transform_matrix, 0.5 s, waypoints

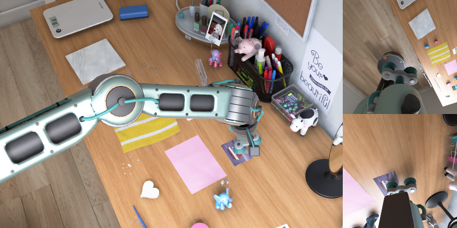R 556 -698 763, 12 -12 -98, 69 -70 18, 0. L 556 -31 1124, 0 0 -100, 0 -100 0, 40. Camera -65 -769 1707, 55 25 -79, 33 -94 -7
right matrix: 0.710 0.693 0.124 0.556 0.704 -0.699 -0.125 -0.698 0.001 0.176 -0.984 0.763; gripper: 0.000
left matrix: 1.000 0.000 0.000 0.556 0.000 -1.000 0.001 -0.031 0.000 -0.001 -1.000 1.124; gripper: 0.040

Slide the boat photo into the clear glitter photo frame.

right matrix: 0.710 0.693 0.126 0.556 0.705 -0.699 -0.125 -0.697 0.002 0.178 -0.984 0.754
left matrix: 1.000 0.000 0.000 0.556 0.000 -1.000 0.000 -0.031 0.000 0.000 -1.000 1.124
